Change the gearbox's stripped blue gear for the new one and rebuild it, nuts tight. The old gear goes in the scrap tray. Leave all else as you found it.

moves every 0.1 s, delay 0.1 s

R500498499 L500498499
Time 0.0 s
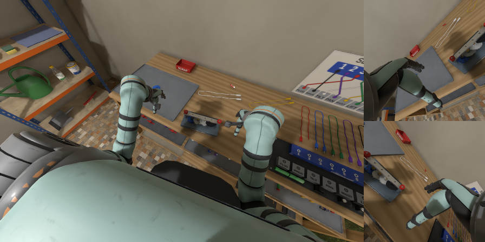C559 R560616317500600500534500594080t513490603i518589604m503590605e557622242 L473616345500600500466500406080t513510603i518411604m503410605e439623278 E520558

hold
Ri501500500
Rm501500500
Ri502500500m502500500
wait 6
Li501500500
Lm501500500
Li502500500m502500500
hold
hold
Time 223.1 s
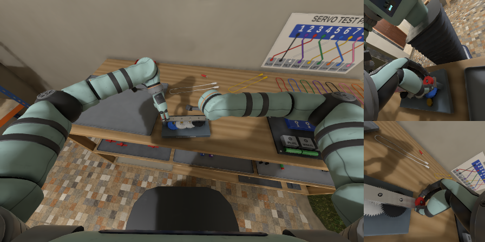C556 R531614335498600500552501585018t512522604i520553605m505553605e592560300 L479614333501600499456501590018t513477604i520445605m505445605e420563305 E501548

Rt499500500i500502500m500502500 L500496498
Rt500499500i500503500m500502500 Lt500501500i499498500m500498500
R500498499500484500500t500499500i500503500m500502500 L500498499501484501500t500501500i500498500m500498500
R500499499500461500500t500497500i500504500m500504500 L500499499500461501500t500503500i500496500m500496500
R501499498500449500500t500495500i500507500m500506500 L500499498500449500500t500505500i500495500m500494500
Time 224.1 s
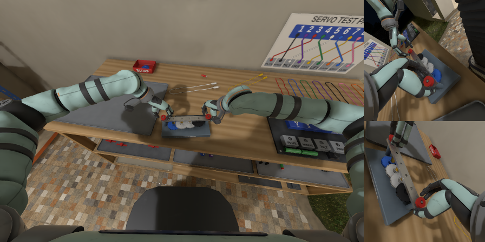C556 R531614335502600499434502575033t513516604i520562606m505562605e613560287 L479614334498600500401498483033t513484604i520438606m505438605e396561292 E501548

R501497501500446502500 L501498498500446499500
R500497501500446502500 L501498498501447499500
R499497501500446502500 L501498499502446499500
R499498500499446501500 L501498500501445499500
R499498499499446500500 L500498500501445500500
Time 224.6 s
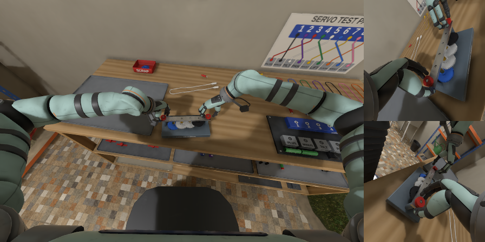C556 R531614336501600500402501482033t513516604i520562606m506562605e605562293 L479613333500600499464499407033t513484604i520438606m505438605e398562294 E501548

R499498499500446500500t500502500i500497499m500499500 L500498499501446501500t500499500i500502500m500502500
R499498498500446500500t500506500i500494499m500495500 L501497499502446501500t500495500i500506500m500505500
R499498498500447500500i500494500 L501497499502447501500m500505500
R499499499500462500500t500505500m500495500 L501498499501463501500t500495500i500506500m500505500
R499499499500484499500t500504500i500496500m500495500 L501499499501484501500t500496500i500506500m500506500
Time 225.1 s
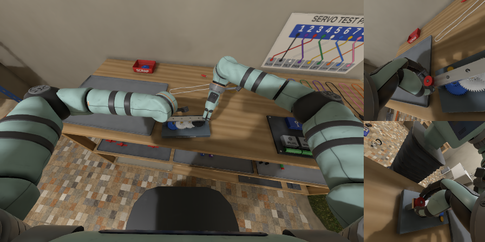C556 R531614335499600500455500410023t513522604i520557606m506557605e586562303 L479613333501600500552499415024t513479604i520444606m505442605e418558305 E501548

R500500498t500504500i500500499m499500500 Lt500501500i500506500
R500499499t500504499i500497499m500498499 Li500501500m500506500
Rt501512497i499494499m500496498 Lt500495499i499504499m500503499
Rt502518494i499490498m500492497 Lt501486497i499507497m500505497
Rm500492497 Lt502480494i498511496m500508495
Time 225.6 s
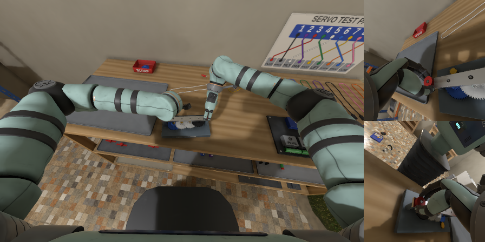C556 R531614335501600500458500409019t513524604i520556605m505556605e585562303 L479614333500600500555500417020t512479604i520446606m505446606e419558305 E501548

Rt501518494i499489497m499491497 Lm499509495
Ri498489497 L500499498500501500500t503482494i498511496m499510496
R500499498500516500500 L500499498500517500500t503483495i499511497m499509497
R500499498500538500500 L501499498499538500500t502488497i499509498m500507498
R500499498500550500500 L500499498500550500500t501486496i498510497m500508497
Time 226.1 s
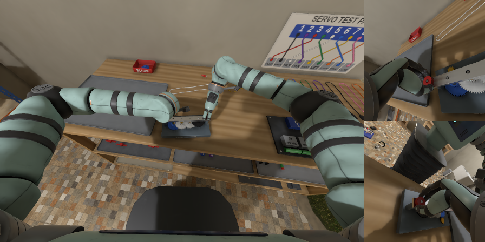C556 R531614335501600500435501424018t512524604i520555605m504555605e591563300 L479614333500600499530499405018t513477604i521446606m504446605e412563302 E501548

R500499498500554501500 L500499498500554499500t501484495i498511496m500509496
R500499499501554501500 L500499498500554499500t501483495i498512496m500510496
R500499499501554500500e532492478 L500499498501555499500
R500499499500554501500 L499499498500555499500
R500499499500553501500 L499499498499554499500
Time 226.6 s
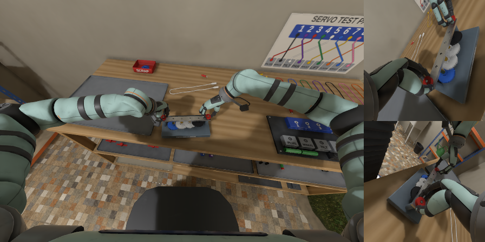C556 R531614335501600499402502518018t512524604i520554605m504554604e610561289 L479614333499600499434499425017t512476604i521446605m504445605e394562291 E501548

R500499499500552500500 L499499499500553499500
R500499499501551500500 L499499499500552498500
R500499499501551500500 L500498499500552499500
R500499499501553501500 L500498499500553499500
R500499500501554500500t504518494 L500499499499553499500
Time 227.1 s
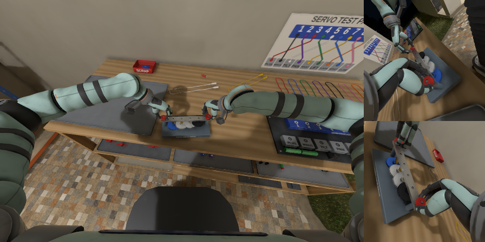C556 R531614335499600499461501592018t511524604i520554605m504555605e610560289 L479614333500600500401500516017t513477604i521447605m504446605e400563295 E501548

R500499500501554499500 L500499499500553500500
R500499500500554499500 L500498499500553500500
R500499499500554499500t504518494i498491497 L500498499500554501500t501483495i498510497m500509497
R500497499501539498500t502509498i499496499m500497499 L500498499500539501500t500492498i499505499m500504499
R500496500500517498500t499500500i501500500m500501500 L500497499500517501500t500499500i500499500m500499500
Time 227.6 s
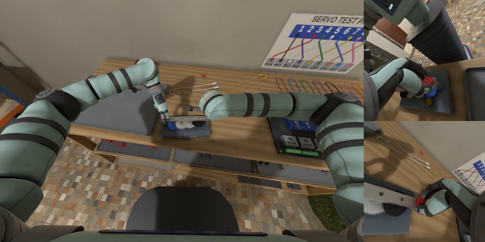C556 R531614335498600500552501586018t512523604i520554605m504554605e592559301 L479614333501600499455501589018t513477604i521447606m504446606e420563305 E501548

Rt500499500i500501500 L500496498t500501500
R500497499t500499500i500502500m500502500 Lt500502500i500499500m500498500
R500498499500486499500t501499500i500503500m500502500 L500498499501485501500t500502500i500498500m500498500
R500499499500464499500t500498500i500504500m500504500 L500499499501463501500t500502500i500496500m500497500
R500498498500451500500t501495500i500506500m500506500 L500498498500450500500t500505500i499492500m500494500e461504484
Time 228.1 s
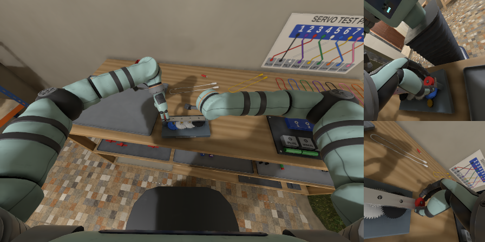C556 R531614335499600499532501595025t512520605i520557605m504558605e597562298 L479613333499600500436500577024t513480605i521444606m504443606e415563303 E501548

R501498498500446500500t501495500m501504501e538503474 L500498499500447499500t500503500m501494500
R501499499500445500500t501497500 L499499499501446499500i499496500
R501499499500445501500m501501500 L499499499501446499500
R501498499500446501500 L499499499500447499500
R501498500500448501500 L500499499500448499500
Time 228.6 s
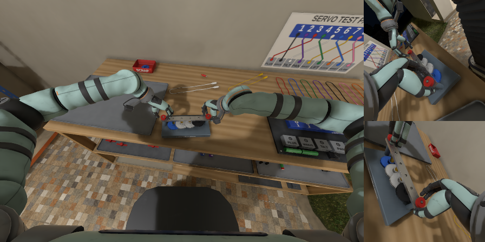C556 R531613335502600499435502576033t513516605i520562605m505562605e613559287 L479613333499600500401499485033t513483605i520438606m505438606e396560293 E501548

R501498501500449502500 L500498499500449499500
R500498501500449502500 L501498498501449499500
R499498501500449501500 L501498499501448500500
R499498500499447501500 L500498500501447500500
R499497499499446501500 L500498500502446500500
